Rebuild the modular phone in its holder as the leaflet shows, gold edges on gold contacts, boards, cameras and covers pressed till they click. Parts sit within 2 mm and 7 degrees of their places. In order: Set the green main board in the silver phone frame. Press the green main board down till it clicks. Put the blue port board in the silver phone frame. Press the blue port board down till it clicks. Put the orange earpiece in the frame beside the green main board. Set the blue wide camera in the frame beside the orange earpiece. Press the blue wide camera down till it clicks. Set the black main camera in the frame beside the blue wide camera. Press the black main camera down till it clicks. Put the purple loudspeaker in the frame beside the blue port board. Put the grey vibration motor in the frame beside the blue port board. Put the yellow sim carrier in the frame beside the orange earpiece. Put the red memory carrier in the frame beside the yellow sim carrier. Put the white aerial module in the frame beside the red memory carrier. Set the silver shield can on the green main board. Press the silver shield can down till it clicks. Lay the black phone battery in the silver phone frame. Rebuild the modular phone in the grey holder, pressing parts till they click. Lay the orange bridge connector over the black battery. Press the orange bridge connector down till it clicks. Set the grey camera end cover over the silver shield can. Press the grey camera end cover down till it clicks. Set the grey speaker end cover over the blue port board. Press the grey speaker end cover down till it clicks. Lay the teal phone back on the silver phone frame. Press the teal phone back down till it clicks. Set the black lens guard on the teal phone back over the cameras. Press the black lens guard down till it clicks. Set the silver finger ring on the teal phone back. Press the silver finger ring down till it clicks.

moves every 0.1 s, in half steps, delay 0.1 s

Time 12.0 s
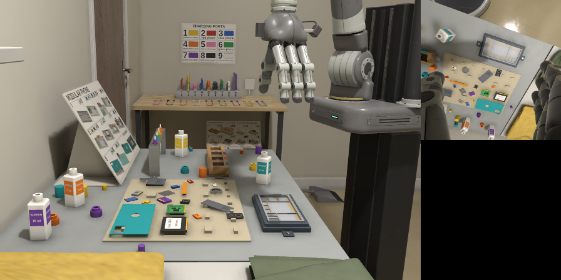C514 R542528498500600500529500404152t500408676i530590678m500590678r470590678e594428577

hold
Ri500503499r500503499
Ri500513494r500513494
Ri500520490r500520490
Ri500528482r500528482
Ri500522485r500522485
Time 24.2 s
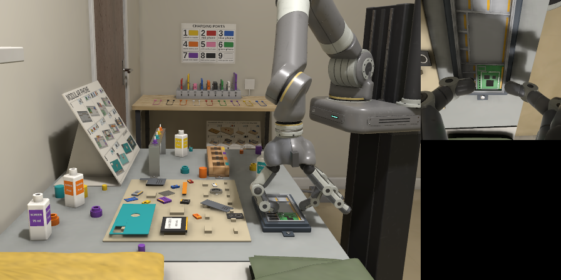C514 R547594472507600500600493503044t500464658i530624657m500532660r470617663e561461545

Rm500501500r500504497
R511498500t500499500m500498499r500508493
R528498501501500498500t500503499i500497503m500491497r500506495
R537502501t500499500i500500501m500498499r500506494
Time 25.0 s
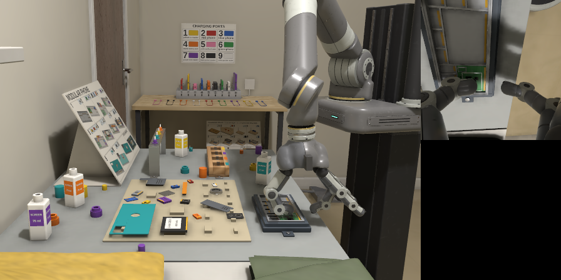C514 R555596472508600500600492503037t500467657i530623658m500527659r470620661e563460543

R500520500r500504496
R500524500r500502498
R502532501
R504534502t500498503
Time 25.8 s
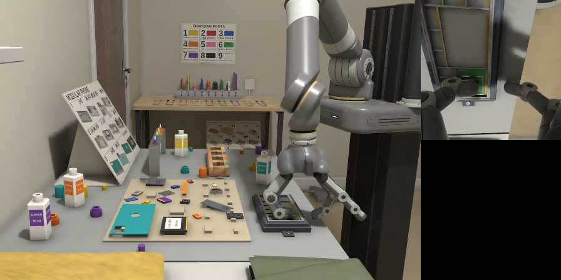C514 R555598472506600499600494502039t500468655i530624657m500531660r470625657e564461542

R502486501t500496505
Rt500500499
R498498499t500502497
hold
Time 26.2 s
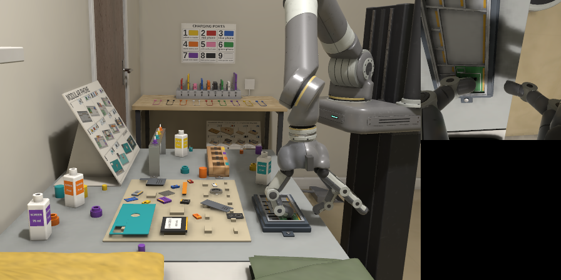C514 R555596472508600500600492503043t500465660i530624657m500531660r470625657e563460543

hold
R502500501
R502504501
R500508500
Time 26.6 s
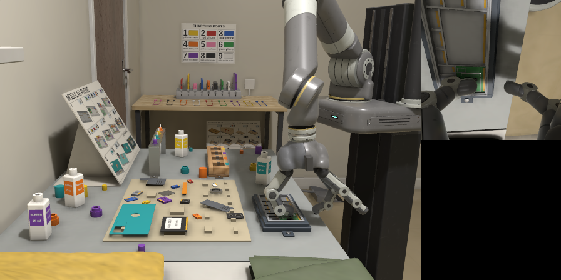C514 R555596472509600500600491503041t500467658i530624657m500531660r470625657e563460543

R500510500
R500506500
hold
hold
R487486505500504500500t500505500m500495500
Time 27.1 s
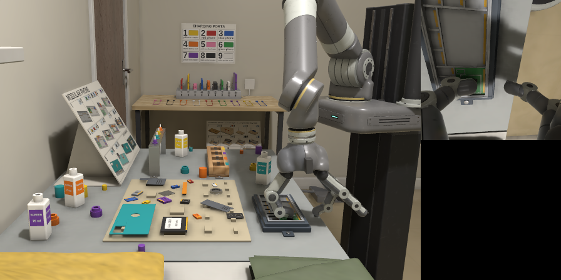C514 R555598472508600500600492503041t500467658i530624657m500531660r470625657e563461543

R467470510500508500500
R433466519498516499500t500505500m500495500
R405476528497526501500t500504500m500495500
R385484533497530503500
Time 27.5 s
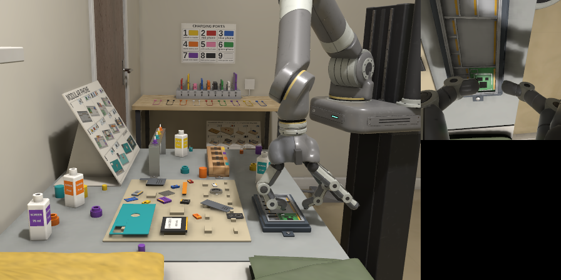C514 R545592475508600498599492493031t500471658i530624657m500526660r470625657e560458549

R379486532497532503500t500503500
R377490536497532501500t500498500
R377494536497532503500t500501499i500498502m500495498r500498502
R378496534496532505500t500502500i500501500m500499500r500500499
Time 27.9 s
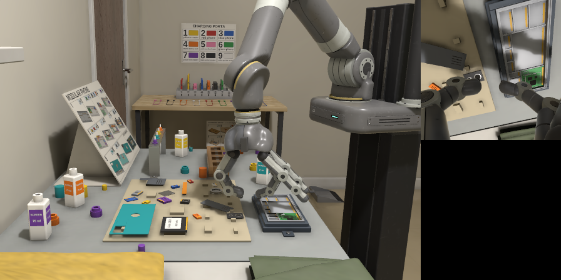C514 R522589482506600495596493473026t500473658i530624657m500523660r470625657e554460554

R378496534496532505500t500504499i500498501m500495498r500498502
R378500534497532503500t500502500i500501499m500502501r500501499
R378502534498534504500
R381502533498534506500i500503497
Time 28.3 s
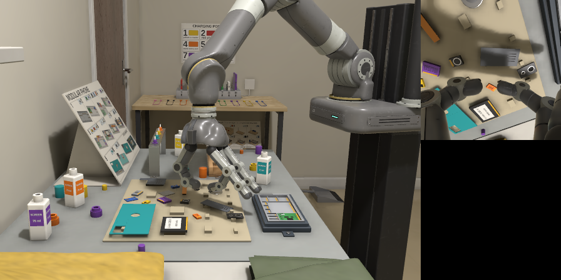C514 R495589490502600491586494450021t500475658i530621660m500519659r470624657e546466559

R380504535498532506500i500504496r500502498
R381506533498530506500
R385510533498530506500i500503497r500504496
R401510527498526506500
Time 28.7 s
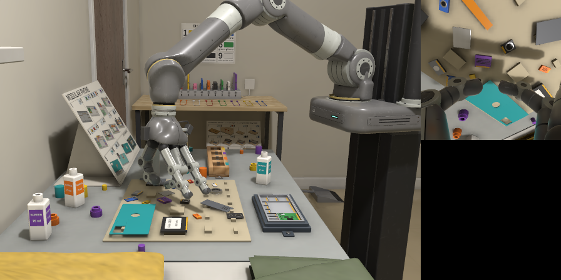C514 R465590498497599490569495428024t500475658i530621660m500522660r470622659e536480560

R419512521498522506500
R443516515500516504500i500503497
R466516509501510503500r500504496
R483510504i500503497
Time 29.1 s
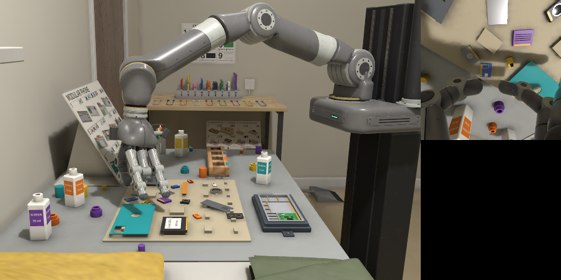C514 R450593503493599490558496419024t500475658i530620661m500522660r470622659e533489560

Ri500503497
Ri500503497
R500500500499500502500i500506494
R500500500
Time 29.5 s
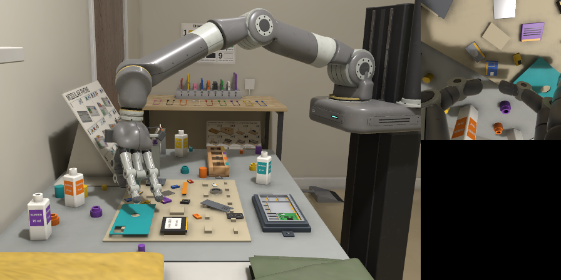C514 R448594504492599490557496418024t500475658i530618663m500522660r470622659e532492560

hold
R501502498
R501514498
R503526499
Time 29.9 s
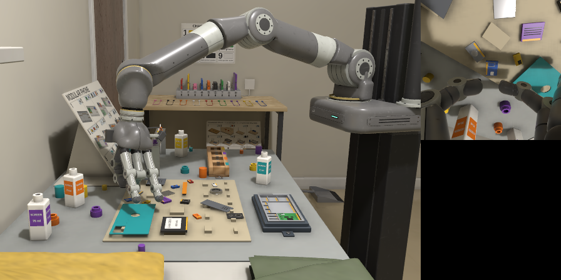C514 R448594503492599490557497418024t500475658i530619662m500522660r470622659e532491560

R503530499
R501524498
R498516499
R500512500
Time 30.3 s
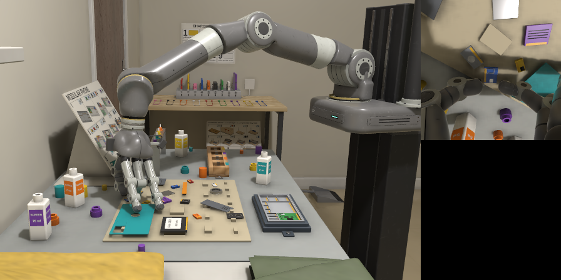C514 R448600503492599490557497418024t500475658i530619662m500522660r470622659e531495559

hold
R500502500
Ri500507494
Ri500507493
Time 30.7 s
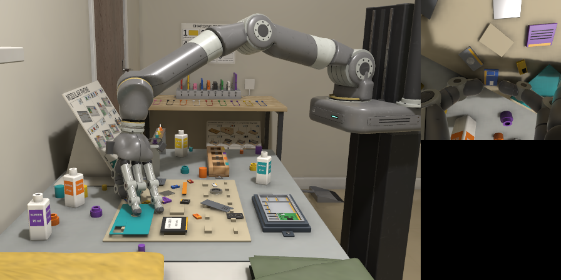C514 R448601503492599490557496418023t500475657i530619662m500522660r470622659e531496559

Ri500505495
Ri500503497
Rt500504501i500503497m500496500r500503497
Rm500495500
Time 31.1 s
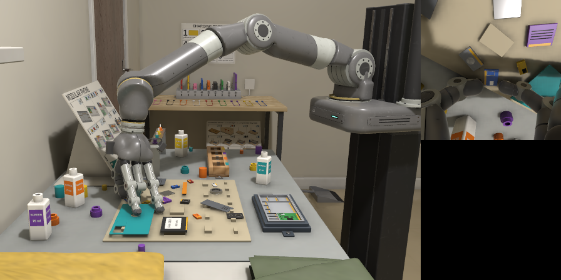C514 R448601503492599490557497418022t500476657i530621660m500522660r470622659e531496559

Rt500504500m500495500
Rt500504500m500495500r500503497
Rm500495500
Rt500499500m500499500
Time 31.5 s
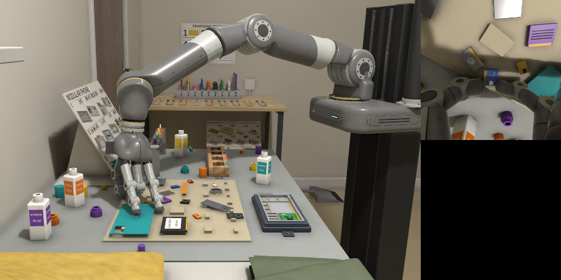C514 R448601503492599490557497418014t500479658i530621660m500517661r470621661e531496559

Ri500502498r500502498
R502500501i500501499m500499498
R502496501t500501500i500501499m500498499r500501499
R500488500i500501499m500498499
R498480499
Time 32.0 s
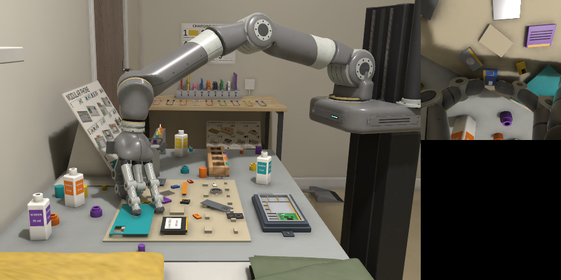C514 R448601503492599490557497418015t500478658i530619662m500516660r470619662e531495559

R500474500
R499472502
R499480502
Rr500502498
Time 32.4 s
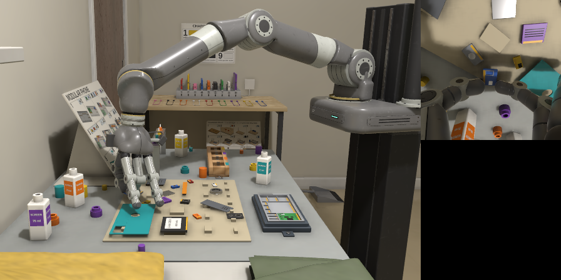C514 R448595503492599490557497418014t500478658i530618663m500516660r470618663e532492560

hold
hold
R520494500500514500500
R546490500500530500500
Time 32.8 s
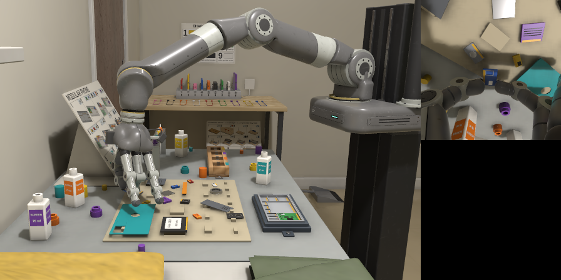C514 R448595503492599490557497418014t500478658i530618663m500516660r470616664e532492560

R574488500502546501500
R596492500503560499500e561412470
R608496503503570499500e576416455
R614496504503576499500
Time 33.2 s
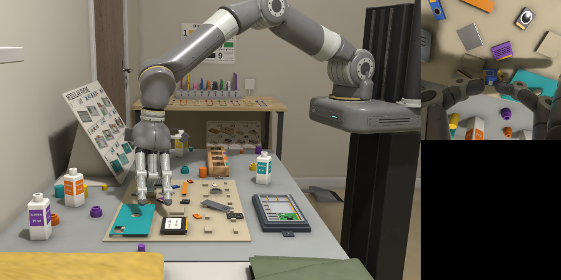C514 R463593503489599494527497404014t500478658i530618663m500516660r470616664e541476556

R617496503503578499500
R619498502503578499500
R621500503502580496500
R621500503502580496500
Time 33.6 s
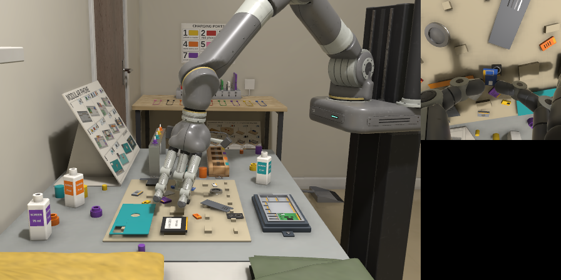C514 R488593504488599501468497405014t500478658i530618663m500516660r470616664e559461547

R621500503503580497500
R620502500503580497500
R617502501502578496500
R612502503502574496500
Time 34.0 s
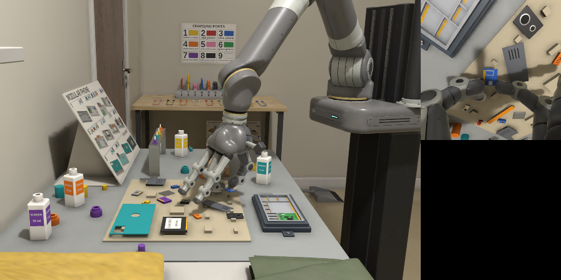C514 R518593504493599509415498447014t500478658i530618663m500516660r470616665e580452538

R599504504502566496500e563488480
R582506501501554498500e553492484
R556510501501536498500
R531514503501522498500
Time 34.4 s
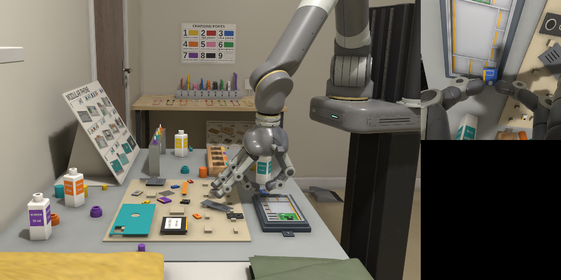C514 R537594504498599510401499488014t500478658i530618663m500516660r470616665e590450535

R513512501501510498500
hold
hold
hold
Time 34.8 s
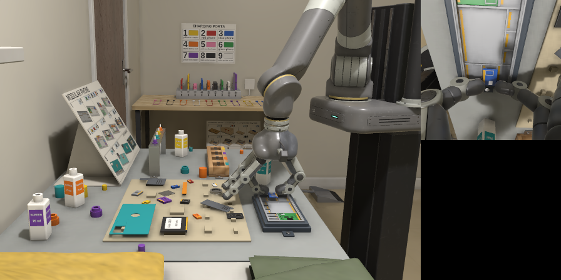C514 R541596504500599511400500498014t500478658i530618663m500516660r470616665e592451534

R501504498501498498500
R503508499
R500506500501500498500
R500504500
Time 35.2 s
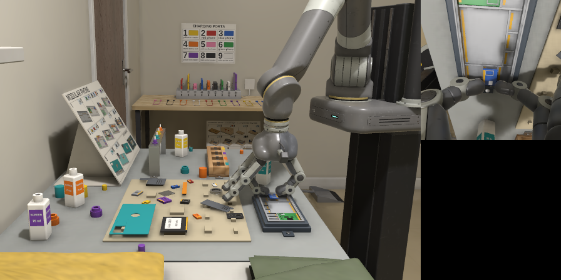C514 R542597504501599511400501497014t500478658i530618663m500516660r470616665e591452533

hold
hold
hold
hold
R499500502
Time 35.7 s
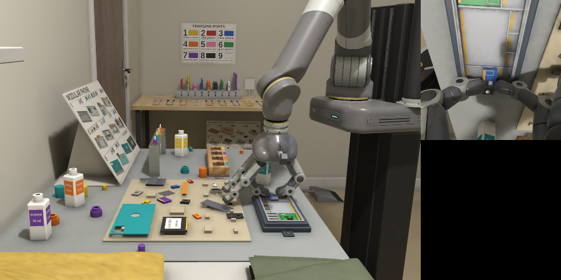C514 R541597504501599512400501497014t500478658i530618663m500516660r470616665e591452533

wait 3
Ri500502499m500499500r500503498
Rt500499500i500501500m500499500r500501500
Rt500498500m500502500
Rt500497500m500503500r500499501
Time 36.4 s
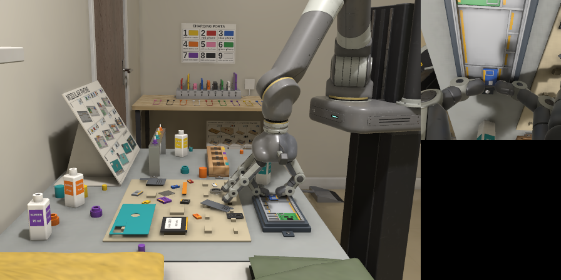C514 R541597504501599512400501497015t500478658i530619662m500516660r470617664e591452533

Rt500497500i500499501
hold
Rm500501500
hold
R500498500
R500494500
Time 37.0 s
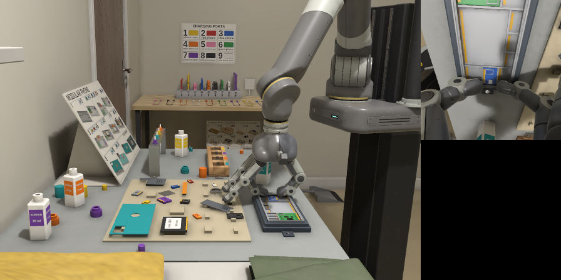C514 R541597504501599512400501497020t500475658i530618663m500519660r470616664e591452533

R500490500t500501500i500502499m500502500r500502498
R500486500i500504496r500505496
R500486500i500505495r500507494
Rt500501500r500506495
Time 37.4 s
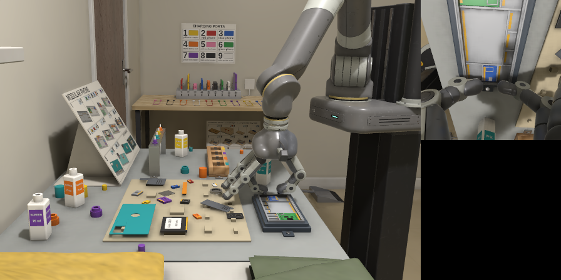C514 R541594504501599511400501498021t500476658i530618663m500521660r470621661e592450535

Ri500506494r500504497
Ri500507494
Rr500502498
R496496500499500502500t500492500i500503497m500508500r500502498
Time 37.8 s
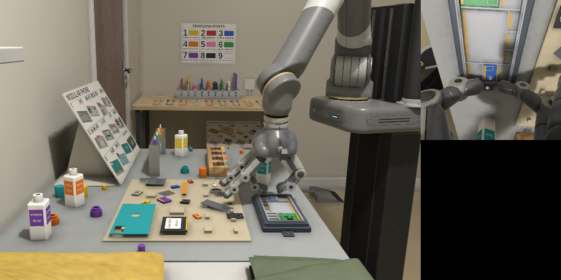C514 R541594504501599512400501497021t500477658i530621660m500521660r470623659e592450535

R488488497496500505500i500504496
R479490493490500509500m500507500r500503497
R470498489484500511500i500505496
R472510490484500511500
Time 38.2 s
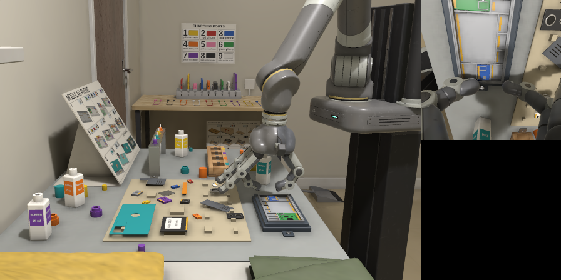C514 R538593503496600506400497497036t500470658i530621661m500528660r470622659e592449536

R481518494490500509500i500504496
R493518497
R498516499i500501499
R500516500r500504496
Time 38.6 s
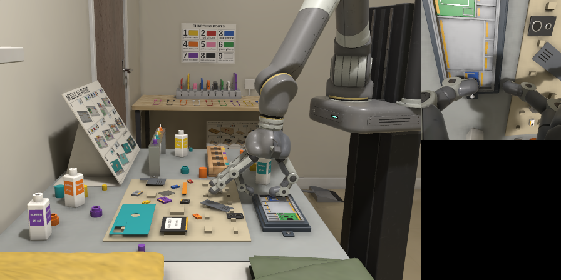C514 R534596501492600500400492498037t500468658i530625657m500529660r470622659e590449537

R499520502
R499526502
R497532501
R496534500t500498504
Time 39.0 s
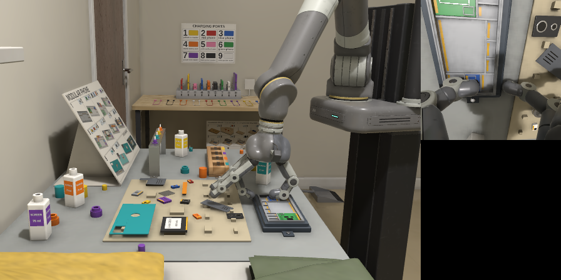C514 R535599501493600500400493498035t500471654i530625657m500529660r470622659e588451536

R495530502t500497506
R493514501500500504500t500496508
R493490501t500495509
R495482502502500505500t500495509
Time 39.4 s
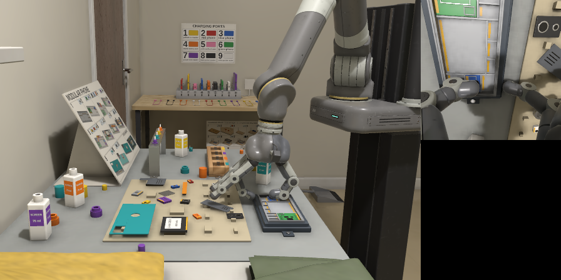C514 R534598501493600499400493498037t500469657i530625657m500529660r470622659e588450537

R500488500t500496506
Rt500498503
R500498500
Rt500500499
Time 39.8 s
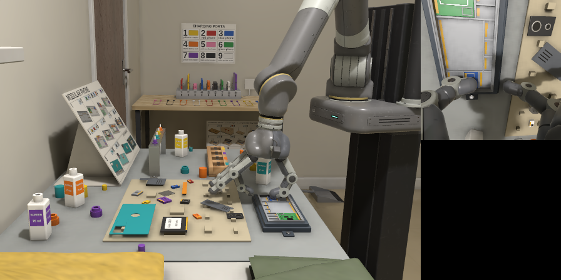C514 R534596502492600500400492497040t500466662i530625657m500529660r470622659e589449537

Rt500501499
R500502500t500501498
R500504500t500502497
R500506500
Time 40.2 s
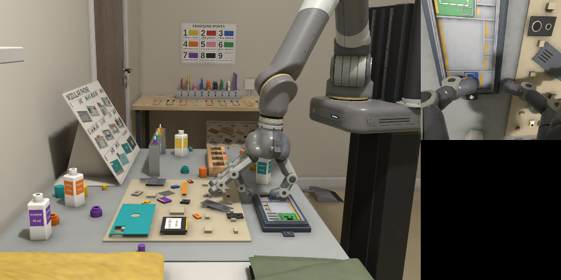C514 R534596502491600500400491497039t500467660i530625657m500529660r470622659e589449537

R500508500
R500508500
hold
hold
R491488496500488500500t500503501m500496500r500502498
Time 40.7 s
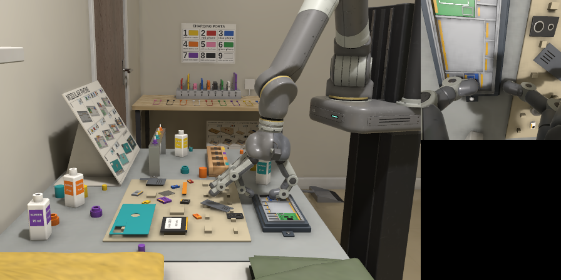C514 R534597501492600500400492497037t500469657i530625657m500529660r470622659e589450536

R479472489500470500500t500504501m500495500
R458470477501442498500t500505500m500495500
R443476466501418498500t500504500m500496500r500503497
R432486462502406496500t500500499m500498499
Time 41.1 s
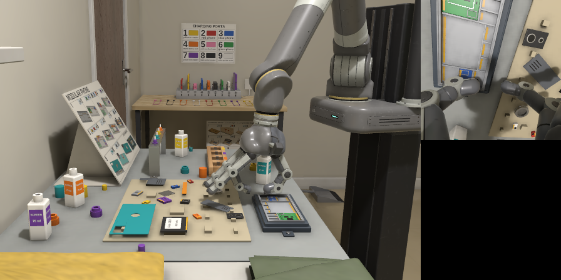C514 R528592498493600498407492465029t500472658i530625657m500524660r470621660e581449541

R431490459502402496500t500500499m500499500
R431494459502402496500t500501499i500499501m500496498
R431496459501402498500t500501500i500499500m500500501e434544506
R432500460503402499500t500502500i500499501m500496499
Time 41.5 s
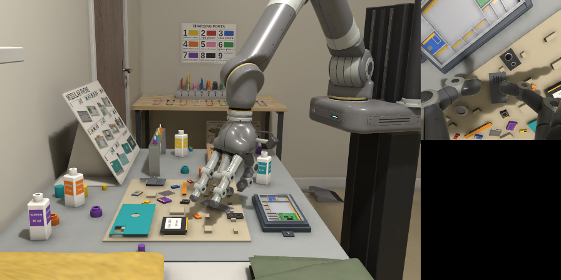C514 R513590489498600496455496411025t500473657i530625657m500522659r470620661e565458544

R435502459502404501500i500501500m500502501r500505496
R440506463502414501500
R448508469502424501500t500501500
R460510476500442500500
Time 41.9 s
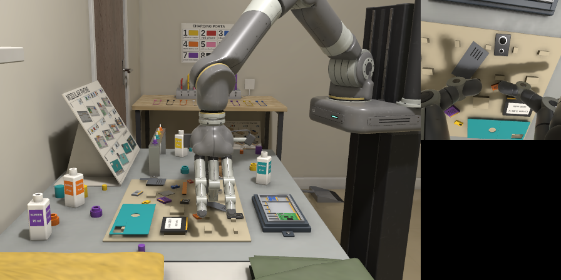C514 R499591481501600498523498403025t500474658i530625657m500522660r470624658e553470543

R472510484499462502500
R486508492499480502500
R495504496499492502500
hold
